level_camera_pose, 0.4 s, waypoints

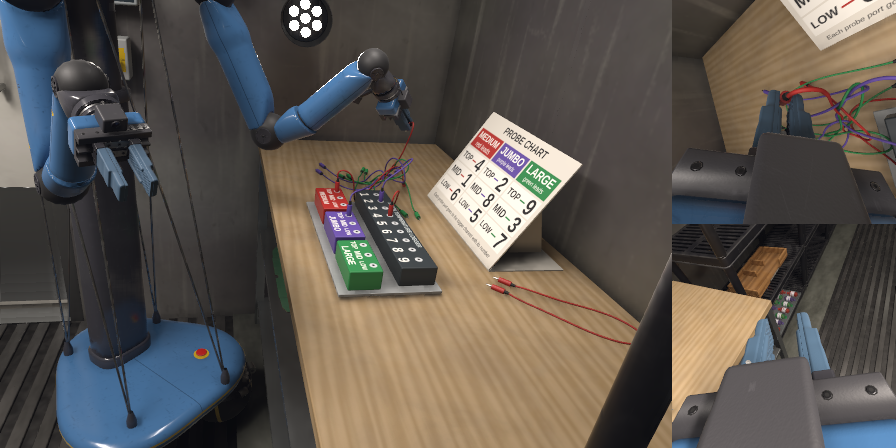R -233 273 611, 58 37 -73, -78 0 -63, 27. L 222 352 1352, 52 71 47, -27 66 -70, 10. Base. Camera 581, 4 44 89, 100 -10 0
R442568403558537427422500437027 L556588588552571547473566430010 B500500500

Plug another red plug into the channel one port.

L545590573556574538511538408000
